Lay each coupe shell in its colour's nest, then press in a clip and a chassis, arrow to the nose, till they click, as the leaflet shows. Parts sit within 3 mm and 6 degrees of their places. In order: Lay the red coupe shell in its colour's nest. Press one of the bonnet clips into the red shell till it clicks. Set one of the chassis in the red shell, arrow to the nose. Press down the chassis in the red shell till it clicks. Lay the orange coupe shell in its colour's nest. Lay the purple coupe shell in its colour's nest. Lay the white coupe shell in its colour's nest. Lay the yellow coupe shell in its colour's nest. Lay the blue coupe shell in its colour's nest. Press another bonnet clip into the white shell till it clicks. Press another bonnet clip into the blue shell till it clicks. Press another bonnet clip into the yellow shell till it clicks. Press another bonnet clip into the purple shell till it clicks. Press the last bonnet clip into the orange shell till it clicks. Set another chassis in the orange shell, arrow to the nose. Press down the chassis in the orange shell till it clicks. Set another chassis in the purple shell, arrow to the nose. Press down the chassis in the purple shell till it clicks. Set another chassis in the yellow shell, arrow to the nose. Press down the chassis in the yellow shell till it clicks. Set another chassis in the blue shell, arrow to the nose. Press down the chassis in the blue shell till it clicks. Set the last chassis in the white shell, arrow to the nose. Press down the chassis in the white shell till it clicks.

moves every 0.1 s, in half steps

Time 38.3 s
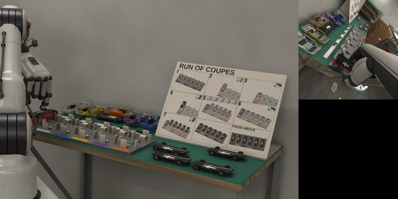C513 R395614703488599507586514450031t521530677i522603678m509562605r486557594l469555584e398534611

R500506498
R500512496
R500516496
R500516498
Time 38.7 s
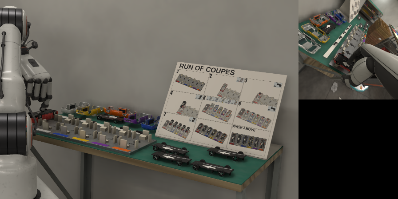C513 R395616703488599507586514450031t521530677i522603678m509562605r486557594l469555584e398534611

R500520498
R498524498
R498524500i499502501
R498520500
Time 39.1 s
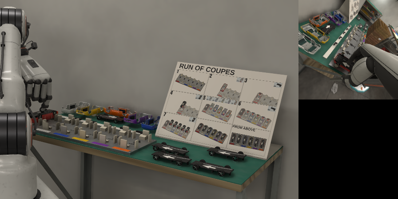C513 R396617703490599507586512450030t521530677i521601677m509562605r486557594l469555584e398535612

R498504500
R498486500i500504501
R500484498
Ri500501500
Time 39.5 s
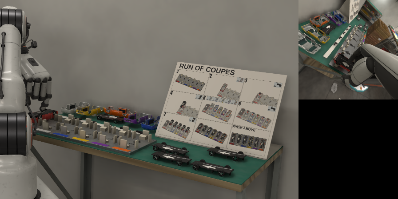C513 R395615703489599507586513450032t521530677i521605678m509562605r486557594l469555584e398535611

R500496498i500499500
hold
R504496500t500503500i500496500
R520490505500498500500t500509500i500491500
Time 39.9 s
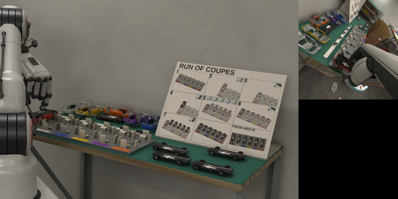C513 R395615703488599507586514450031t521531677i521603678m509562605r486557594l469555584e398534611

R541484513502494498500t500512500i500487500
R573488525502478492500t500511500i500486500
R598494536503458486500t500510500i501488500
R606496541503442480500t500503500
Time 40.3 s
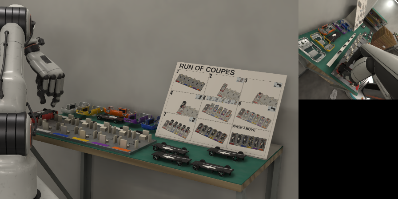C513 R410613709492599506593510466009t521544677i522587679m509562605r486557594l469555584e402533610

R606496539504434476500t500503500
R602496538504430474500t500500499i500497499
R598498536502428474500t501506499i501493498m500500498r500500498l501500499
R594498536498428474500t499500500i500499500m499500500r499500500l501500500
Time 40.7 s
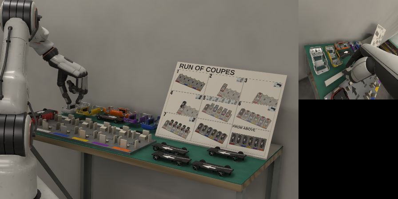C513 R433613718506600505598493517003t522547676i523581678m509562605r486557594l470555584e408527603

R594498536496428476500t500504499i500496499m500500499r500500499l501500499
R600498538494430476500t499500501i499504501m500500501r500500501l500500501
R604498539492432475500t500501501
R604500539491440479500
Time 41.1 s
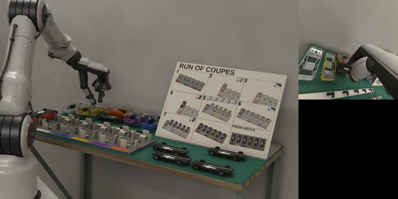C513 R455613727521598504573482565001t521549677i522582678m509562605r486557594l470555584e416525599

R598504534493454484500
R571512524499472490500
R543516515502488494500
R520510505
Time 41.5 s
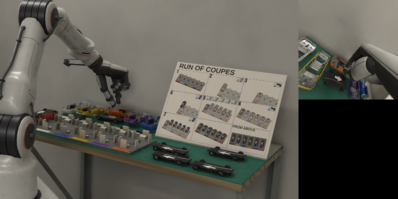C513 R471615733527596505554480582001t521550677i522583678m509562605r486557594l470555585e422527602

hold
hold
hold
hold
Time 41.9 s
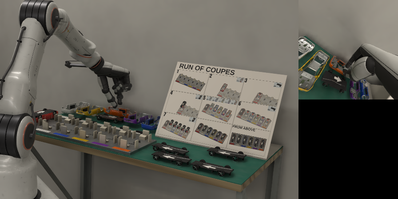C513 R472616733528596506554479581001t521550677i522583678m509562605r486557594l470555585e422527602

hold
hold
R498496498
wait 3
R500508500500498500500
R500518500
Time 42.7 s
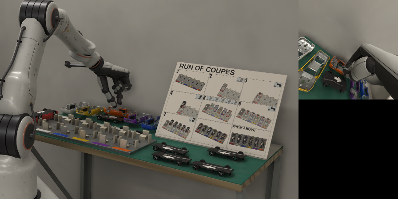C513 R472616733528596506554479582001t521550677i522583678m509562605r486557594l470555585e422527603

R502524498
R502520498
R500520498
R498518498
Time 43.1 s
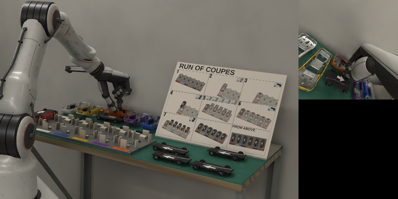C513 R472622733528596506554479582001t521550677i522583678m509562605r486557594l470555585e423528604

R500514498
R500508498
R500504496
hold
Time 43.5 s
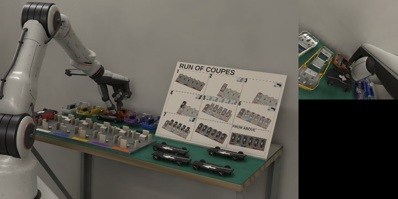C513 R472624733528596506554479582001t521550677i522583678m509562605r486557594l470555585e423529605

hold
Rt500499500
Rt500498500
Rt500505500i501495500
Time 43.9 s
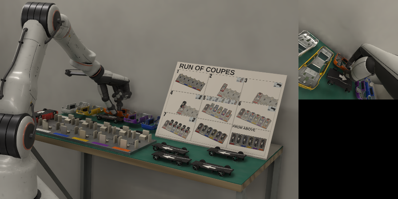C513 R472624733528596506554479582001t521550677i522583678m509562605r486557594l470555585e423529605

hold
Rt500505500i501494500
Rt500499500i500494500
R500482498t500502499i500498499
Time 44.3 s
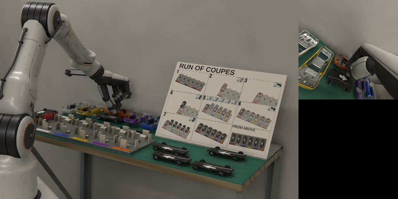C513 R472625733528596506554479582000t521554677i523577679m509562605r486557594l470555585e423529605

R500458498t501508497i501494497m500500498r500500498l501500498
R503434482502506500500t501514496i502491496m500499495r500500496l501500496
R507422452502516502500t501514496i502487495r500500496
R513432421502532506500m500500495r500500496l501501496
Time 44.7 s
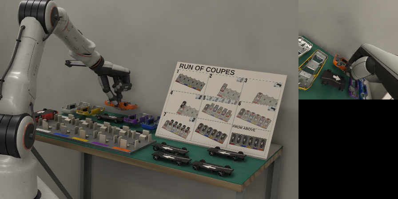C513 R473613729528596506558478578000t521557676i523577678m509561601r486557590l470555581e422525599

R521462397499548508500i502487495m500500495r500500496l501501496
R523488383499560508500t502512496r500501496
R524498381498570508500m500500496r500501496l500501497
R523498383496574506500m500500496r500501496l500501497
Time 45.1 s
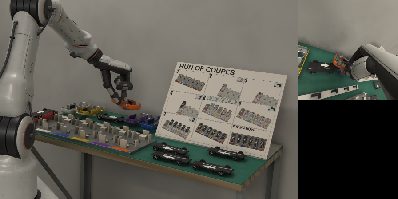C513 R478608705522598498586482547000t521556676i523576678m509561596r486557586l470557577e420520589

R523500387494576504500
R523500389492576501500m500500496r499501496l500501497
R523500387490576501500
R523500385488574499500m500501497r500502498l500501498
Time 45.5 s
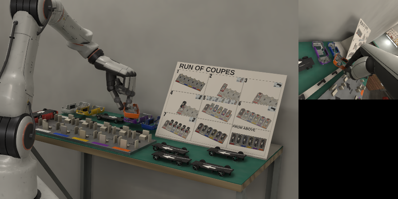C513 R483608680514598486599485494000t521556676i523576678m509562591r486558581l469558573e420520589

R523500383486572495500
R523508385486564495500m500502498r500502499l500501499
R523520389486552495500
R517530415488536495500
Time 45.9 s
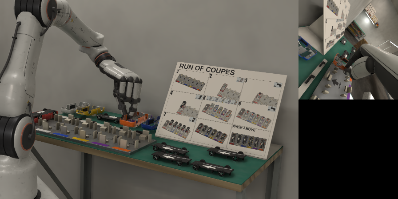C513 R487609655507597475585481451000t521556676i523576678m509564589r486560580l469559572e423520589

R509540452492518498500
R503536482
R500518494
R500504496
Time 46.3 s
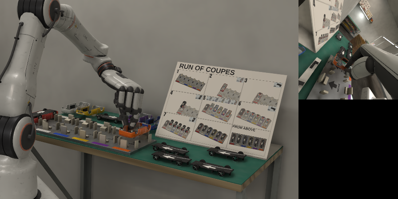C513 R489616649506596472581479445000t521556676i523576678m509564589r486560580l469560572e425521591

hold
hold
hold
hold
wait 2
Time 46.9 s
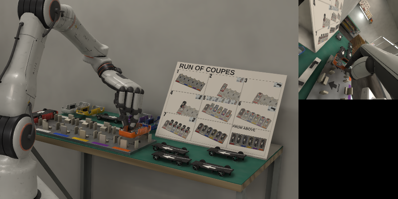C513 R489616649506596471581478445000t521556676i523576678m509564589r486560580l469560572e425521591

R498508496504500494500
R498518494509500489500
R496520496509500491500
R496516498506500494500
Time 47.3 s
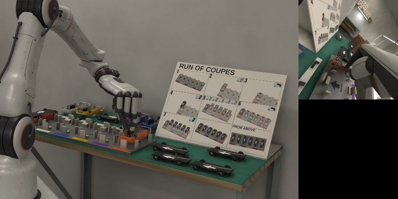C513 R489620649511596476579476444000t521556676i523576678m509564589r486560580l469560572e424521590

R498514498502500496500
R500510498
hold
R500500498
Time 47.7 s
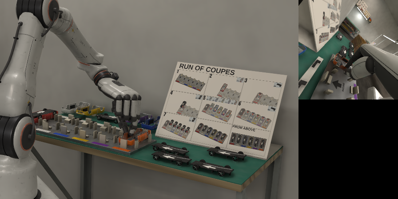C513 R489622649513596476579476444000t521556676i523576678m509564589r486560580l469560572e424521590

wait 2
Rt501510497i501491497
Rt500503499i500497499
Rt500499500i500501500
Rt500499500i500501500
Rt500498500i500502500
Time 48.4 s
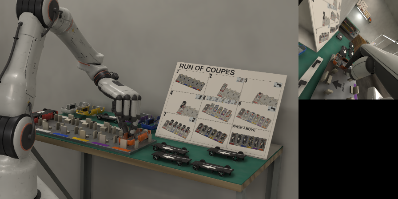C513 R489622649513596476579476444000t521555676i523578678m509564589r486560580l469560572e424521590

Rt500498500i499502500
Rt500497500i499503500
hold
Rm500498504r500499502l501498503
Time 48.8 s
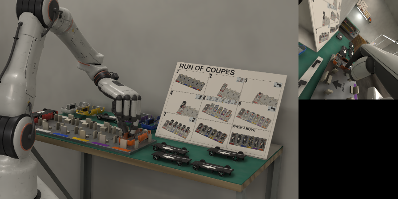C513 R489622649513596476579476444000t521552676i523580678m509564589r486560580l469560572e424521590

Ri500502500m500499506r500499505l500498505
R500494498t501499500m500499511r500496507l501497508
R500474498i500501500m500499509r500498509
R500458498t500499500m500501506l500500504
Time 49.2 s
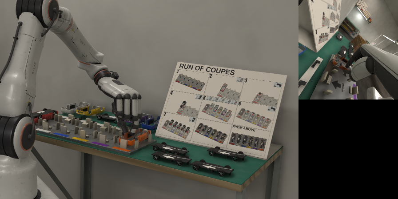C513 R489620649513596476579476444000t521551676i523582678m509562600r486557588l469556580e424520590

R500468496m500500503r500501505l500500502
R500488496m500500503r500500503l501500502
R500500498500500500500l501499503
Ri500501500m500500502
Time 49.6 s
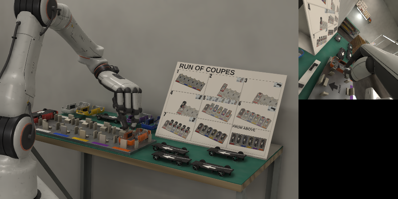C513 R489616649513596477579476444000t521551676i523582678m509562604r486557593l470556583e423520588

R500498500t500497500i499504500
R501486514t500491500i499509500m500500501
R504478532502500500500t500486500i499514500
R508480565508498501500t500483500i499517500
